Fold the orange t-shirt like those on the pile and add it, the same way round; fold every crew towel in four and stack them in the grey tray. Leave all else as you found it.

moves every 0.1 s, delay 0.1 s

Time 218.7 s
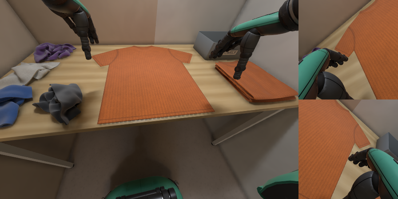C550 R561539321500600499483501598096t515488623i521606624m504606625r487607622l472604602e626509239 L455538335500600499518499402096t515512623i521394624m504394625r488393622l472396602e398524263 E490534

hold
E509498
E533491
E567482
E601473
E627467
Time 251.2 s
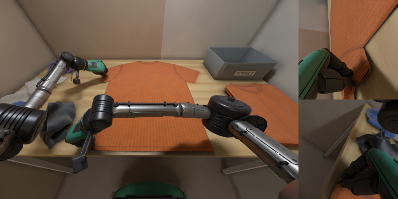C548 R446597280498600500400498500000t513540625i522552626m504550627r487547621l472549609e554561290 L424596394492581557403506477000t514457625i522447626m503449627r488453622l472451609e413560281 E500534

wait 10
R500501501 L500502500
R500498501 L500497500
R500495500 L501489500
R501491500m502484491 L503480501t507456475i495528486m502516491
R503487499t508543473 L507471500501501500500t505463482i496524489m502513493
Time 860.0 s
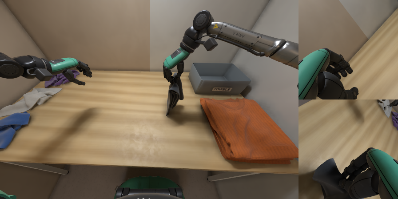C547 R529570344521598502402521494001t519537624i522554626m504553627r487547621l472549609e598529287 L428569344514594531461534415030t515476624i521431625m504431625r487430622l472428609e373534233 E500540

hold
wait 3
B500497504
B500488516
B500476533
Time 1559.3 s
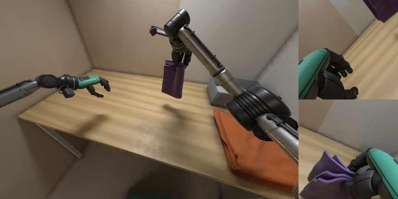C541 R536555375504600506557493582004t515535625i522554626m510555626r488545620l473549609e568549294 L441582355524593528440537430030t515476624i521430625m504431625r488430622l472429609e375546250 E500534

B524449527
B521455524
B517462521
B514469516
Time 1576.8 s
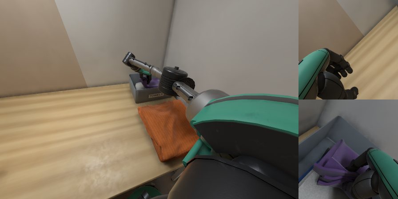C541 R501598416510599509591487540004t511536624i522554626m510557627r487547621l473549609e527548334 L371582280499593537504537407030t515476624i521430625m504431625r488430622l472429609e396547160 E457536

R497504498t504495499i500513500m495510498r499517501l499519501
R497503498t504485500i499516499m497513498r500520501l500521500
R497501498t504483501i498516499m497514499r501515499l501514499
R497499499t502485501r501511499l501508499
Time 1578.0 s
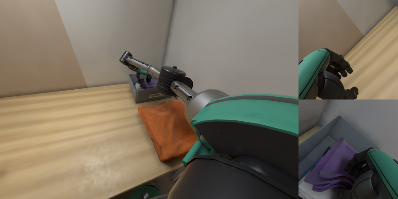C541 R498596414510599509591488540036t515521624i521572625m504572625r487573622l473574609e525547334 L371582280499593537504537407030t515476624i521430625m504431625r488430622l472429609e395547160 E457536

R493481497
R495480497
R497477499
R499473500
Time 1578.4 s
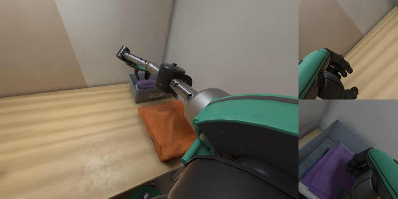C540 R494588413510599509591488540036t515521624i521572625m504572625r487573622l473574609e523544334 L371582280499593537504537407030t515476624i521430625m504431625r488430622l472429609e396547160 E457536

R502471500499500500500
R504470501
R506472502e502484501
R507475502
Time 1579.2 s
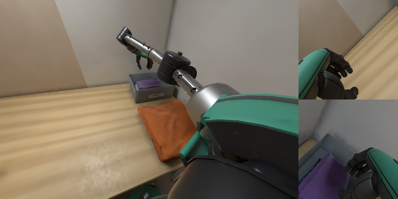C540 R497569414510599508591488540036t515521624i521572625m504572625r487573622l473574609e524535335 L371583280499593537504537407030t515476624i521430625m504431625r488430622l472429609e395547160 E457536

hold
hold
R499499499t500494500i500506500m500507500r500507500l500506500 Lt500506500i500494500m500494500r500494500l500493500
R498499498500499500500t500488500i500512500m500512500r500512500l500509501 Lt500512500i500489500m500488500r500488500l500489500
R496497497501497500500t500484500i500516500m500516500r500515500l500513500 Lt500517500i500484500m500484500r500484500l500484500
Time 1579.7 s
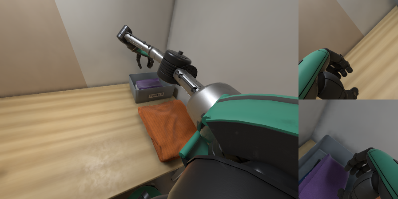C540 R498567414510599508591488540042t515518624i521576625m504576625r487576622l473578609e525534335 L371583280499593537504537407036t515478624i521427626m504428625r488427622l472425609e396547160 E457536

R494496495501495500500t500482500i500517500m500517500r500517500l500513498 Lt500518500i500483500m500482500r500484500l500485499
R492494492501494500500t500482500i500517500m500518500r500516499l500514496 Lt500518500i500482500m500482500r500483500l501487497
R489493490500493500500t500483499i500513500m500517500r500515499l500513495 Lt500518499i500484499m500482500r500483499l500488495
R487491489500491500500r500509500l500510496 Lt500515498i500489499m500486500r500485499l500491496
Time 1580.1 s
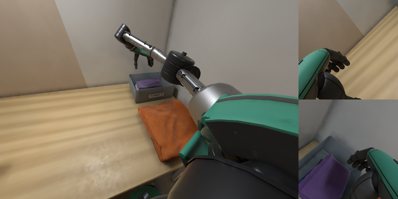C540 R495566412509599510587487547087t515496625i521598625m504598625r487597622l472596607e528535336 L371582280499593537504537407081t515501624i521405626m504405625r488405622l473406607e395547160 E457536

R485490487501489500500t500495499i500505499m500506500r500506500l500507496 Li500492499r500492500l500492496
R483490485501487501500r500504500 Lr500496500l499494497
R481490483501486501500i500503499 Lt500501500
R480490482501484500500e513498501
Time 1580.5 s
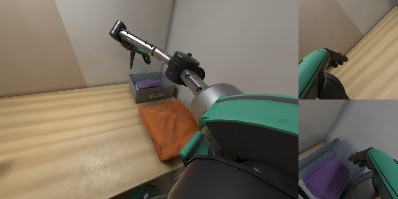C540 R488562406507599513579487560096t515488623i521605625m504606625r487606622l473602603e533535336 L371583280499593537504537407096t515512623i521395625m504394625r487394622l472396603e396547160 E457536

R479492480502483500500l499502499e514498501
R479493480502483499500
R480495478502483499500
R481496478502482498500
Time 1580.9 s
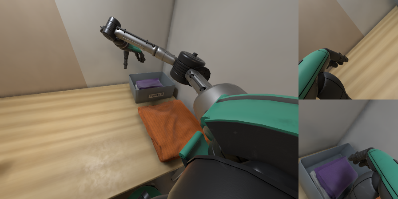C540 R480559399504599516564485575096t515488623i521606624m504606625r487607622l472604603e538535337 L371582280499593537504537407096t515512623i521396625m504394625r487394622l472396602e396547160 E457536

R482496478503482498500
R482495478503482498500
R483496478502482499500
R483497478502482499500
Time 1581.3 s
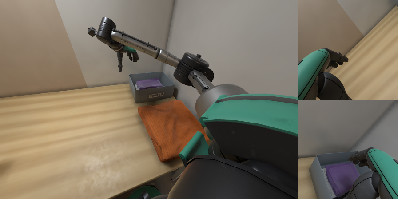C540 R473557390503598521543479588096t515488623i521606624m504606625r487607622l472604602e541536337 L371583280499593537504537407096t515512623i521396625m504394625r487394622l472396602e396547160 E457536

R484497478502483498500e508498500
R483497478503483498500e507497500
R484497479503482499500
R484499479502482498500
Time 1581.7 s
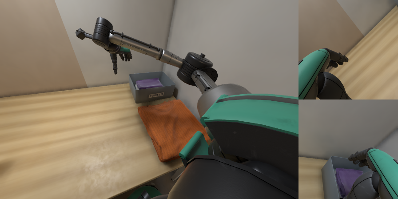C541 R465556380499597526516475595096t515488623i521606624m504606625r487607622l472604602e544535337 L371582280499593537504537407096t515512623i521396625m504394625r487394622l472396602e396547160 E457536

R484499479502482498500
R483500480502482499500
R483500480503483501500
R483500481503483502500
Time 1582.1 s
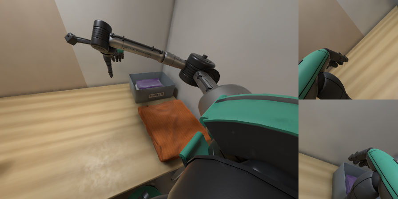C541 R459556373495596528494472596096t515488623i521606624m504606625r487607622l472604602e547536337 L371582280499593537504537407096t515512623i521396625m504394625r487394622l472396602e396547160 E457536

R483499481503482502500
R484500481503482501500
R484500481504482501500e508499499
R484500482504482502500
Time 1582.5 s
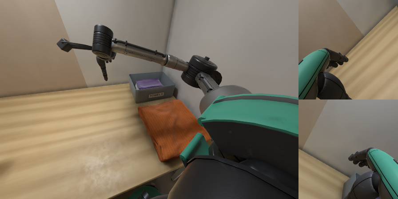C541 R451556364485594530468467589096t515488623i521606624m504606625r487607622l472604602e549537337 L371582280499593537504537407096t515512623i521396625m504394625r487394622l472396602e396547160 E457536

R484499482503482502500
R485501483503483501500
R484500484503483501500
R485500484503484501500
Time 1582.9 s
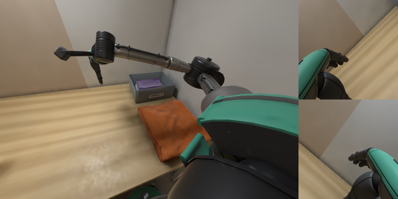C540 R444556357476592530448462576096t515488623i521606624m504606625r487607622l472604602e552538337 L371583280499593537504537407096t515512623i521396625m504394625r487394622l472396602e395547160 E457536

R487500486503485501500
R488500487502487502500
R489500489502488502500
R491500491502490501500
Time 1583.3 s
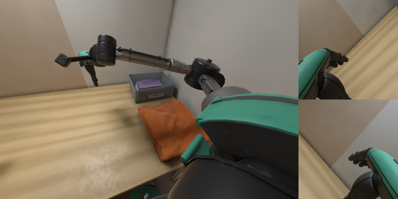C540 R438556351468591527434458563096t515488623i521606624m504606625r487607622l472604602e553539337 L371583280499593537504537407096t515512623i521396625m504394625r487394622l472396602e395547160 E457536

R493500493502491501500
R494500494501493501500
R495500495501495500500
R497500497500497500500
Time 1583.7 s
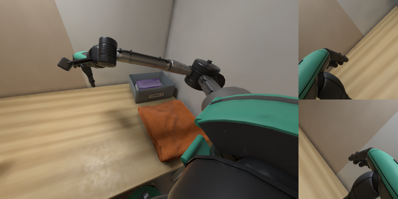C540 R435556348465590526428456554096t515488623i521606624m504606625r487607622l472604602e553540336 L371583280499593537504537407096t515512623i521396625m504394625r487394622l472396602e395547160 E457536

R498500498500498500500
hold
hold
hold
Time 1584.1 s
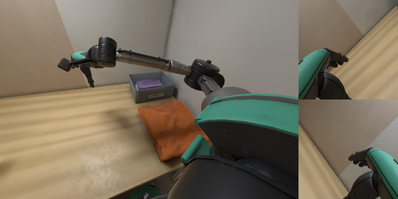C540 R434557347464590525426456552096t515488623i521606624m504606625r487607622l472604602e553540336 L371583280499593537504537407096t515512623i521396625m504394625r487394622l472396602e395547160 E457536

hold
hold
hold
hold
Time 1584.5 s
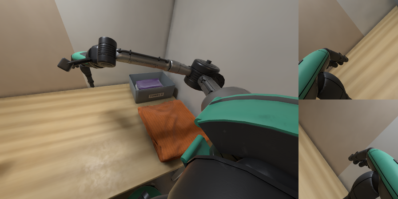C540 R434557347464590525426456552096t515488623i521606624m504606625r487607622l472604602e553540336 L371583280499593537504537407096t515512623i521396625m504394625r487394622l472396602e396547160 E457536

hold
hold
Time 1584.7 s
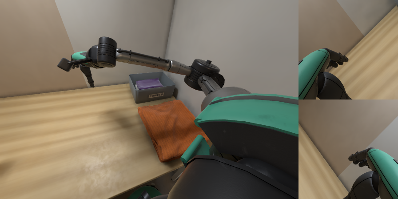C540 R434557347464590525426456552096t515488623i521606624m504606625r487607622l472604602e553540337 L371583280499593537504537407096t515512623i521396625m504394625r487394622l472396602e396547160 E457536

hold
hold
hold
hold
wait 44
done
